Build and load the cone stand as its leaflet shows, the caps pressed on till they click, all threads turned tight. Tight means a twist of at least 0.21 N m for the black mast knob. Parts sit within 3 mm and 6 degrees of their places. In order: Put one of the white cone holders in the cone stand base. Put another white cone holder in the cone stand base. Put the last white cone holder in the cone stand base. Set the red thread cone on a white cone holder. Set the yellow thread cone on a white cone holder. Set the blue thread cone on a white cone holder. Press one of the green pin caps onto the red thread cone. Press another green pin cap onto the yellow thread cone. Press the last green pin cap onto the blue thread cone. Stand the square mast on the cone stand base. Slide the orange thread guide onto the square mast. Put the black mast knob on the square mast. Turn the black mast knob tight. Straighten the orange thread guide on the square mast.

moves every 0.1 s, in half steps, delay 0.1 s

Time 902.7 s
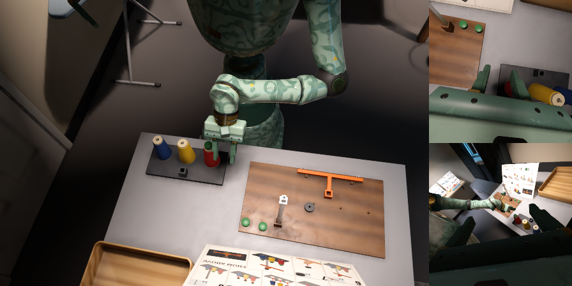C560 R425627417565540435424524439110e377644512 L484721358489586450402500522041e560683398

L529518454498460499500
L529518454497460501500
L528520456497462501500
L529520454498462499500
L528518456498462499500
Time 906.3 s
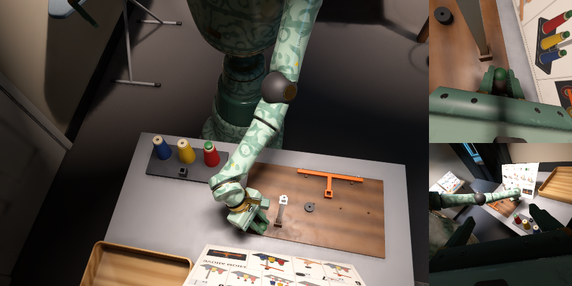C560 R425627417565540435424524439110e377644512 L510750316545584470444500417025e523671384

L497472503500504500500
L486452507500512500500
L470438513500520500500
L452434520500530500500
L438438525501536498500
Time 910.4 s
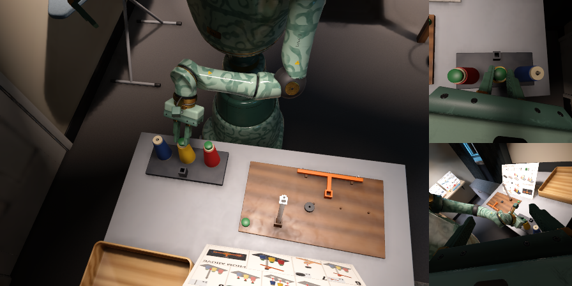C560 R425627417565540435424524439110e377644512 L450721377478584450409500541025e533687402

L500500500
hold
L500504500
L502510501
L502514501
L502518501
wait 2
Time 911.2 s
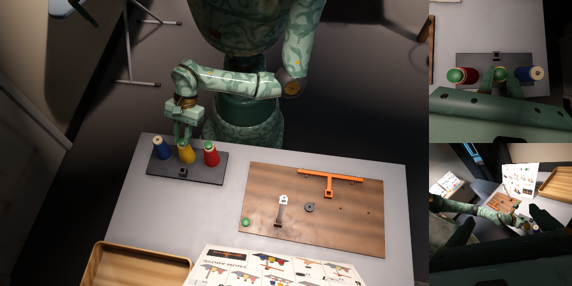C560 R425627417565540435424524439110e377644512 L450721377477583450409500541025e533687402

L503512499
L502506501
L502500501
L502494501
L502492501
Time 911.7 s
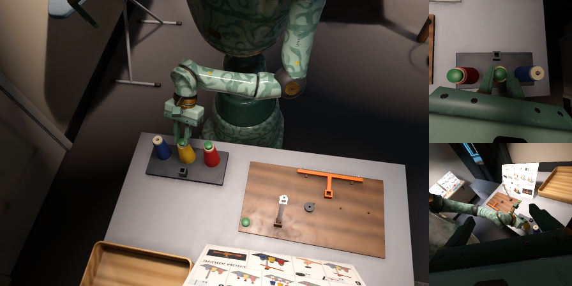C560 R425627417565540435424524439110e377644512 L450721377478584450409500541025e533687402

hold
hold
L502492501498500499515
hold
hold
L500500500
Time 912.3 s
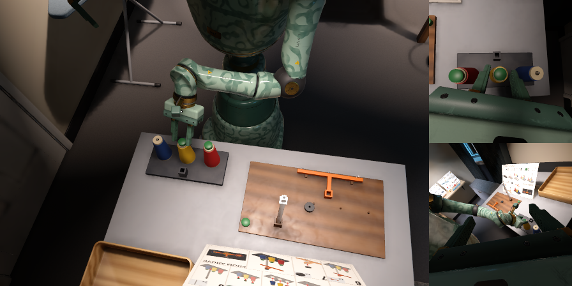C560 R425627417565540435424524439110e377644512 L450720377478584450409500541040e533687402

L501496503
L503486508
L515476506
L531472494
L547484468502500501500
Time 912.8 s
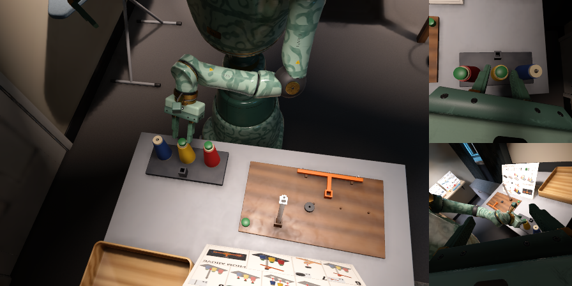C560 R425627417565540435424524439110e377644512 L452717378478584450409500541040e533687403

L557508440
L561524422503498499503
L561528418
L561528418503500499500
L561528418
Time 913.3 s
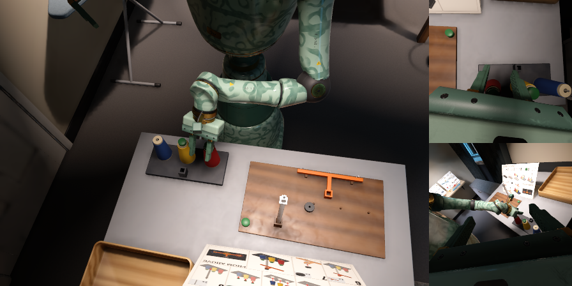C560 R425627417565540435424524439110e377644512 L466721361479585451409500540043e548683394

L561526418503500499500
L563526418
L562528420
L562528420502500501500
L561526418503500499500e526476485
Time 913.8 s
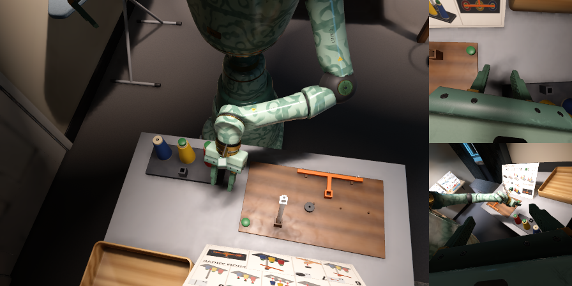C560 R425627417565540435424524439110e377644512 L481728340479586453409500541043e561674386

L561526418
L554532428
L546540440500500500500
L533542460
L517536481
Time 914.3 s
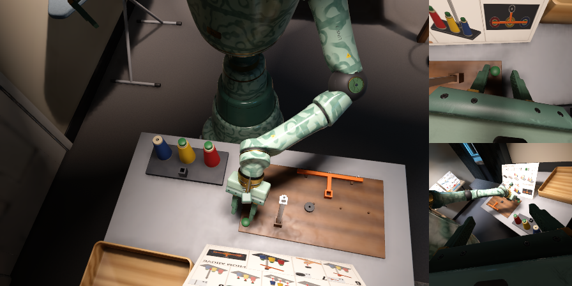C560 R425627417565540435424524439110e377644512 L495737321480586454409500541043e565669383

L503524497500500500500
hold
hold
hold
hold
L499508502
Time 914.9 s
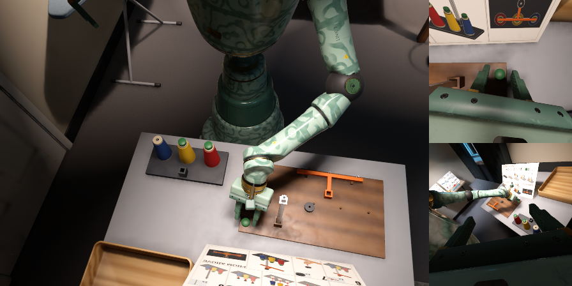C560 R425627417565540435424524439110e377644512 L496741319479586454409500541043e564670383

L498518504
L498530504
L498534504
L499530502
L499520502
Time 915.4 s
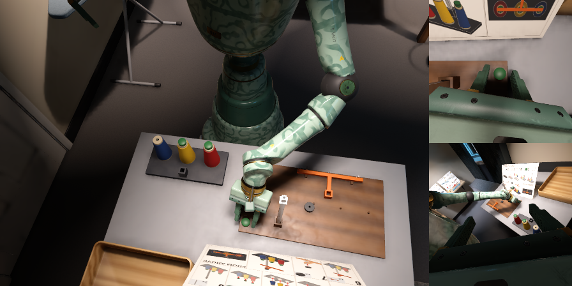C560 R425627417565540435424524439110e377644512 L496748320479586454409500541043e561672384

L499510502
hold
hold
L500498500500500500460
L500500500500500500460
L500500500500500500466
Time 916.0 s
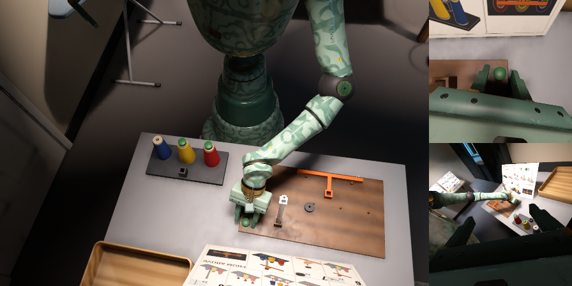C560 R425627417565540435424524439110e377644512 L496750320479586454409500541034e560673385

hold
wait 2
L502488501
L497474501
L479458508500504500500
L455448517502508501500
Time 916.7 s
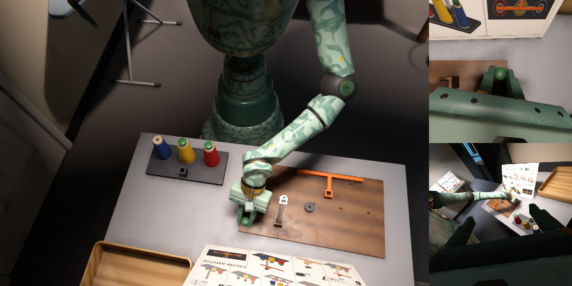C560 R425627417565540435424524439110e377644512 L495747320479586454409500541024e561672384

L431452528503514499500
L412462535501516498500
L403468540500516500500
L404468545500516500500
L409470552500518500500e449514506
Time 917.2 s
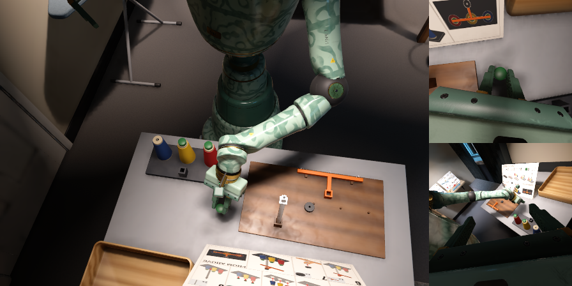C560 R425627417565540435424524439110e377644512 L475736328474587457415500552024e554672382

L412472560500518500500
L418478566500518500500
L422478573500518500500
L428478579500518500500
L433478582500518500500
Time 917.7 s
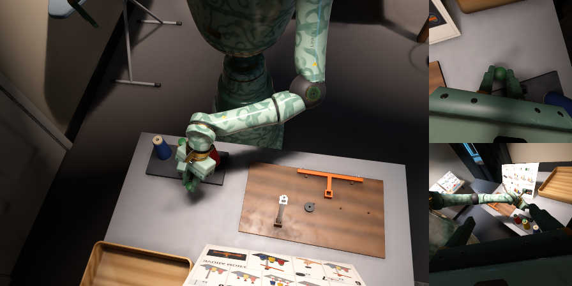C560 R425627417565540435424524439110e377644512 L453729345468587462424501565024e542675384

L440476587500516500500
L447472590502516501500
L453470595502516501500e469516526
L458470595500516500500
L462470590500514500500
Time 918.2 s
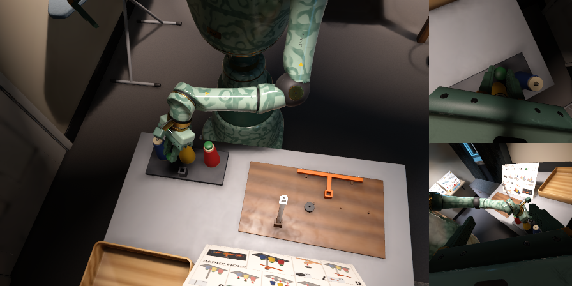C560 R425627417565540435424524439110e377644512 L439722369462587468435500576024e533678389

L469474580500512500500
L478482558500508500500
L486490537500506500500
L493494516
L498496505
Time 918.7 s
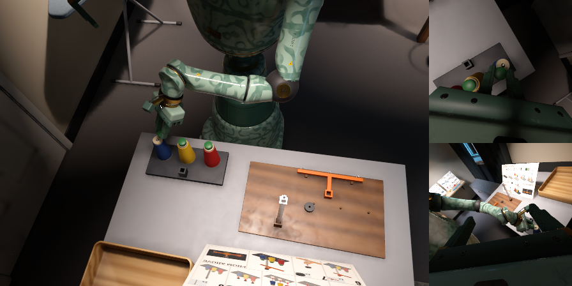C560 R425627417565540435424524439110e377644512 L433717385460587471441500581024e526681394

hold
hold
L493500495
L485500489
L479500488
L479500488
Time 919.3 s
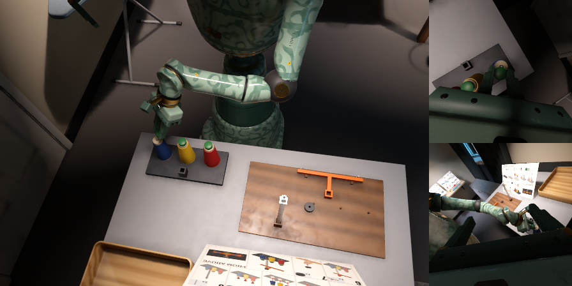C560 R425627417565540435424524439110e377644512 L431717384460587471441500581024e525680394

L488504492
L497508497
L502514501
L502516501
L500514500
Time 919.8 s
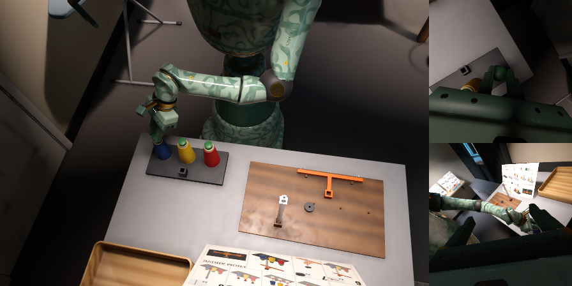C560 R425627417565540435424524439110e377644512 L428719382460587471441500581024e522679394

L500512500
hold
L502504501
hold
hold
L502508501
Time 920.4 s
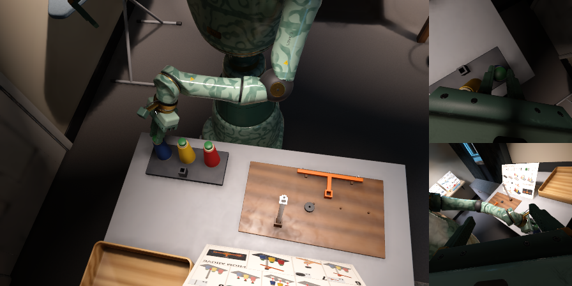C560 R425627417565540435424524439110e377644512 L428721382459586470441500581024e523680394

L502512501
L502516501
L502520501
hold
hold
L500514500
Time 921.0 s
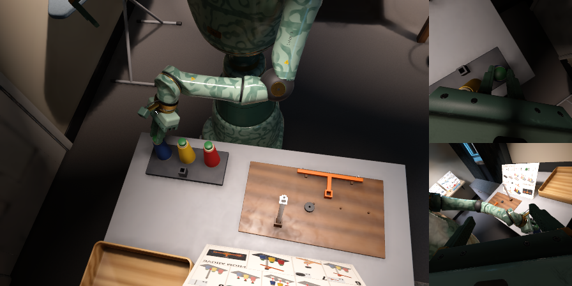C560 R425627417565540435424524439110e377644512 L428721382458586470441500581024e523680394

L500506500
L500500500
L500496500
L500494500
hold
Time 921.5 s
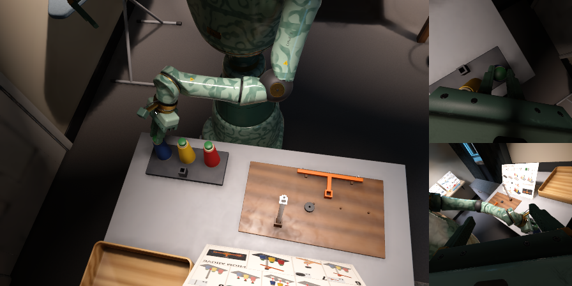C560 R425627417565540435424524439110e377644512 L428722382460587471441500581024e523680394

hold
L500494500500500500516
hold
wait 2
L505494502
L508484506
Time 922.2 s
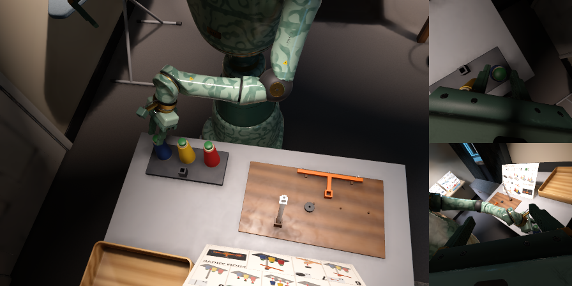C560 R425627417565540435424524439110e377644512 L428721382460587471441500581040e522679394

L523468503500496500500
L544454495501492498500e527506499
L564452478503486497497e540506494
L581460455504482495500e550500485
L590470439505478493500
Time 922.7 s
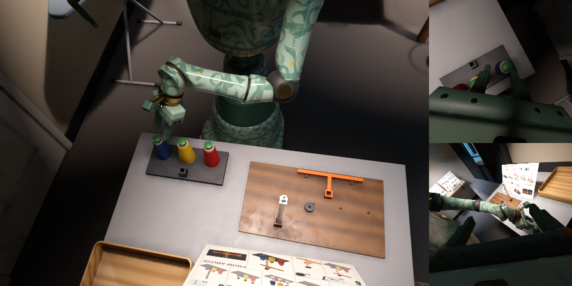C560 R425627417565540435424524439110e377644512 L437712381462587469437500578039e528680393

L591472433505478493500
L591474433508478492500
L590472435508476492500
L590472435507476494500e556480477
L592472436507478494497e557478479
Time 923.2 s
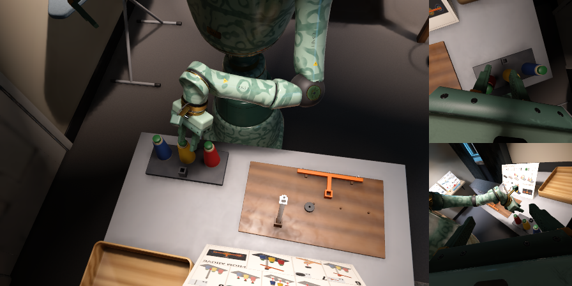C560 R425627417565540435424524439110e377644512 L460705364472591468423499564037e543677386

L593472434507478494496
L593472434506478496500
L593472434506476496500
L592470436507476494500e554464482
L589470437507478494500
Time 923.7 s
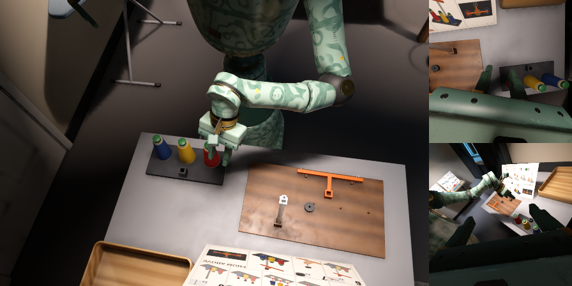C560 R425627417565540435424524439110e377644512 L483698347482593469412499548033e559669381

L589472437506480496500
L589472437506480496500
L591472438507480499500e544462493
L586472440507480499500
L579474445505482498500
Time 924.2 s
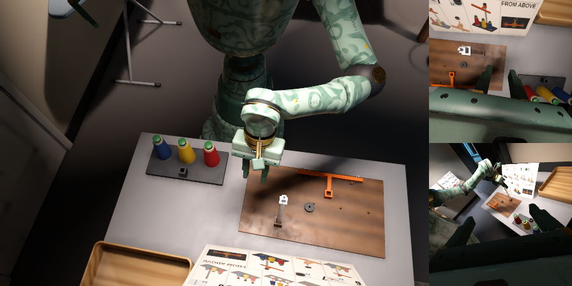C560 R425627417565540435424524439110e377644512 L506690330490596472405499531033e573659378

L563478456503486497500
L544484469503490497500
L525492483
L511496494500498500500
hold
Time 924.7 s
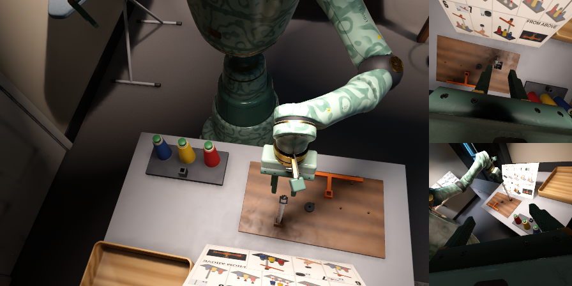C560 R425627417565540435424524439110e377644512 L520686320495597475402500520033e578652376

hold
hold
L501512498
L499526497
L499540497e491528511
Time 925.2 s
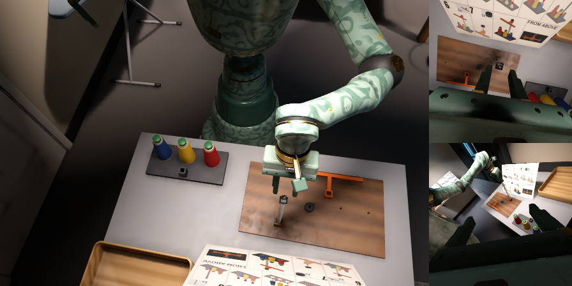C560 R425627417565540435424524439110e377644512 L521686320495597475402500520033e578653377

L501546498
L500540500
L500526500
L499514502
L502504501
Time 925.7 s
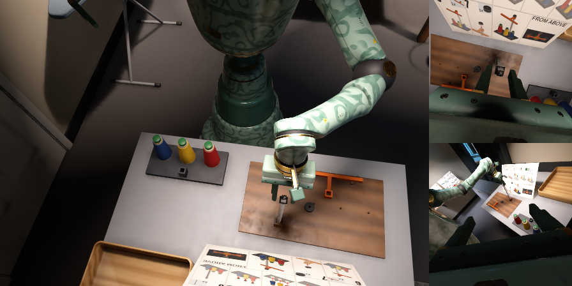C560 R425627417565540435424524439110e377644512 L521696319495597475402500520033e577658379

hold
L500498500500500500467
hold
hold
hold
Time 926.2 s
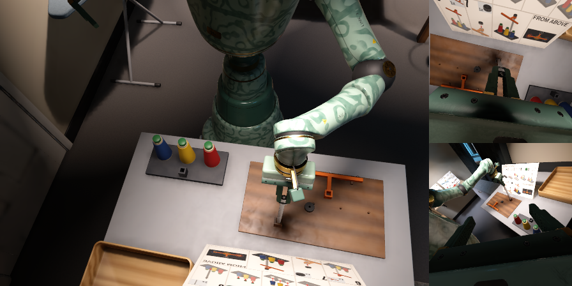C560 R425627417565540435424524439110e377644512 L521697319495597475402500520011e577658380

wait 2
L502486501
L502470501
L500440500
L500420504
L506420527
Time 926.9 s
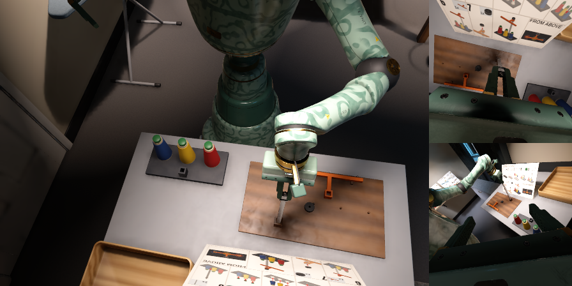C560 R425627417565540435424524439110e377644512 L521689319495597475402500520011e577655378

L509436550e537458501
L510458551
L508478536500500500500
L504492519
L501498507
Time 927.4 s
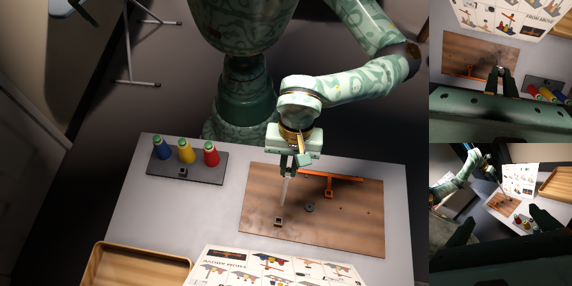C560 R425627417565540435424524439110e377644512 L523677329495596474402500520011e585646377

hold
hold
B499500499
B493501490
B482503474
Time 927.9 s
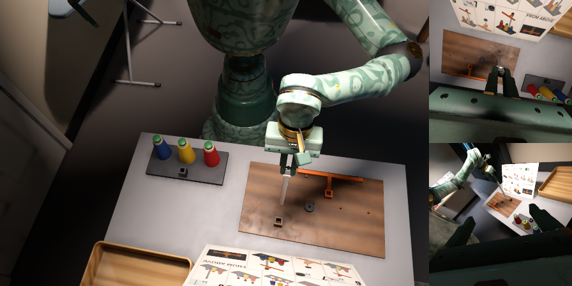C560 R425627417565540435424524439110e377644512 L522677329495597475402500520011e585645377

B471506456
B462508443
B457510437
L502498501 B458509438
B464508446
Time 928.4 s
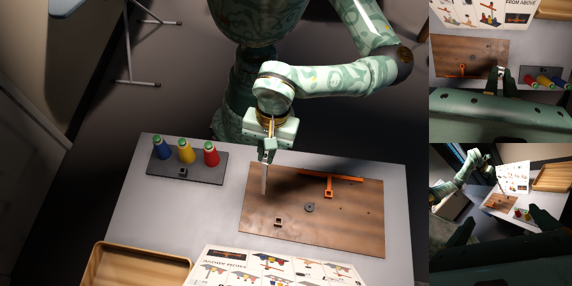C560 R429627443552540424415524454110e396644541 L509677339490597476407500537011e580645375

B473506459
B485503478
hold
hold
hold
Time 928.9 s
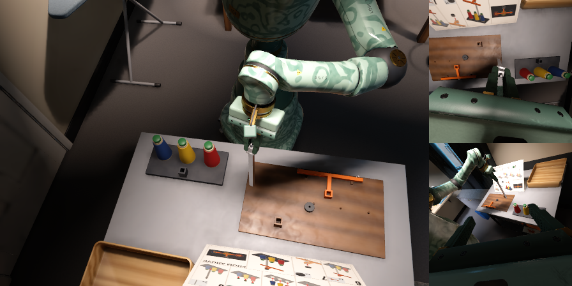C560 R433627456544540420410524462110e413644560 L502677344488597477411500546011e576645374

hold
hold
hold
hold
L488500503
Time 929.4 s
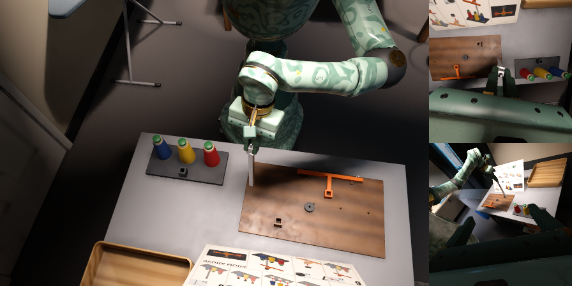C560 R433627456545540420411524462110e413644560 L502677344488597477411500546011e576645374

L475502511
L450506519
L427510527
L409512532
L401512537
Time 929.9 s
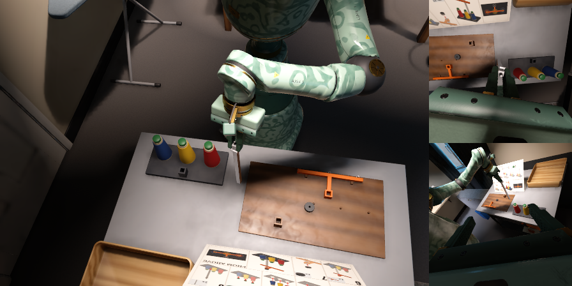C560 R433627456544540420411524462110e413644560 L491679349488597477411500546011e566649373

L398512538499498502500e397530509
L398512538e396528517
L398514538
L401514537
L408512536
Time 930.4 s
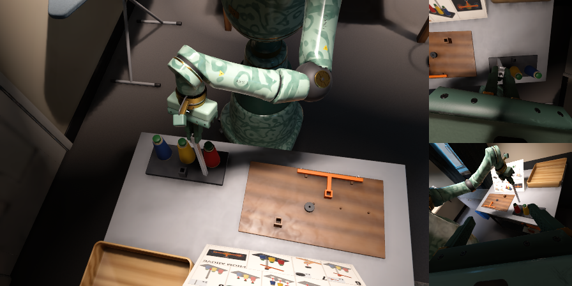C560 R433627456544540420411524462110e413644560 L464682358489597477411500545011e540655375

L418510532
L439508523
L462506516
L484502506
hold
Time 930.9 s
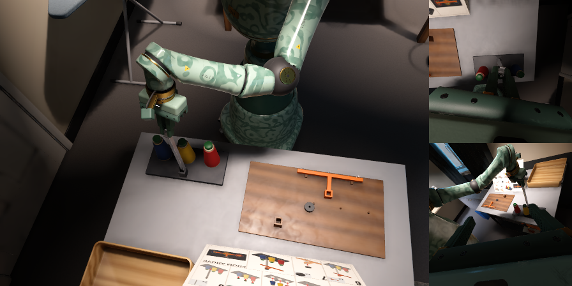C560 R433627456545540420411524462110e413644560 L448685364488597477411500545011e522656382

hold
hold
L500500500500492500500
L500498500500482500500
L501498498500472500500
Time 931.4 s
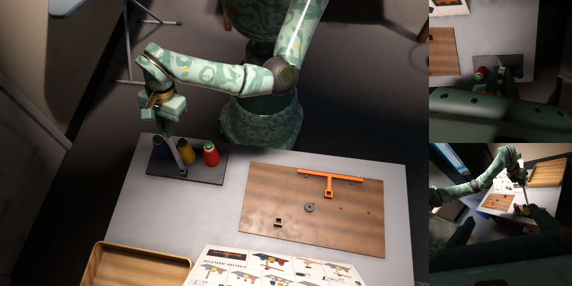C560 R433627456545540420411524462110e413644560 L447685364489597477409499542011e522656382

L501498498500468500500
L501498498501470498500
L500498500500478500500
L502498501500488500500
hold
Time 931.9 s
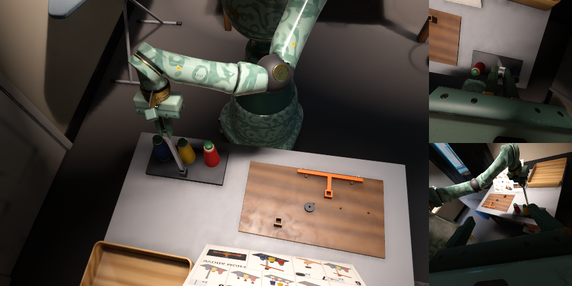C560 R433627456545540420411524462110e413644560 L447685364495597475402500519011e519654382

hold
hold
L496498498
L495500498
L496504498
L500508500e499510508
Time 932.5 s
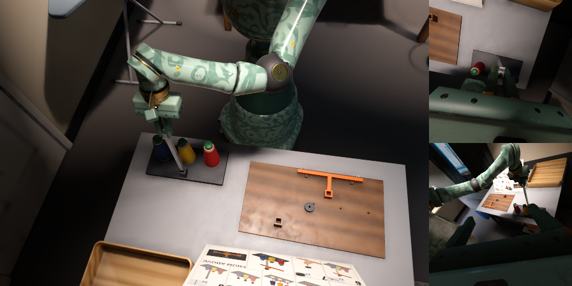C560 R433627456545540420411524462110e413644560 L447685363495597476402500518011e518653382

L502512501
L502516501
L500514500
L500512500
L502506501
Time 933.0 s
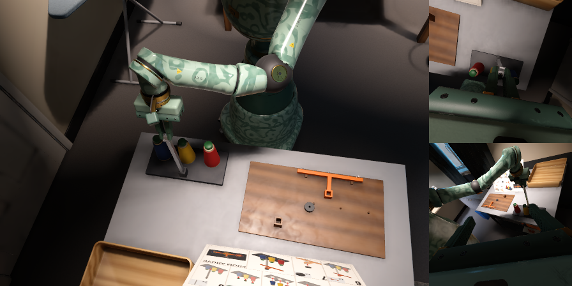C560 R433627456545540420411524462110e413644560 L447689363495597476402500519011e518656384

hold
hold
hold
L500498500
hold
L500502500
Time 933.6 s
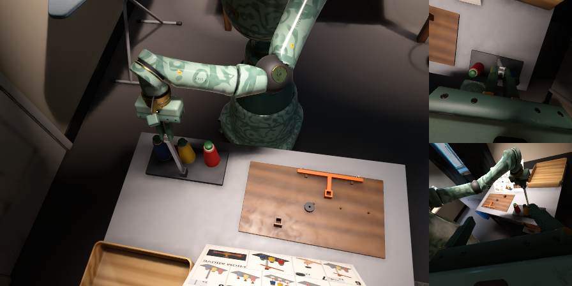C560 R433627456545540420411524462110e413644560 L447690363495597476402500519011e518656384

L502508501
L502514501
L502518501
L502520501
L503518499
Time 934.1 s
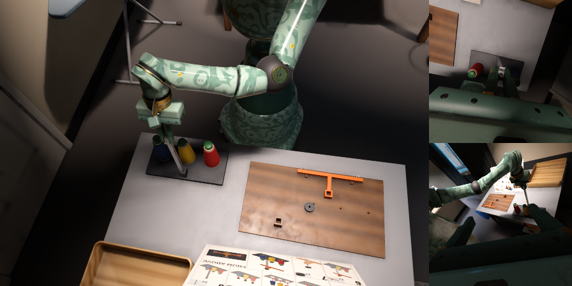C560 R433627456545540420411524462110e413644560 L447692363495597476402500519011e519657385

L503512499
hold
L500500500500500500517
hold
hold
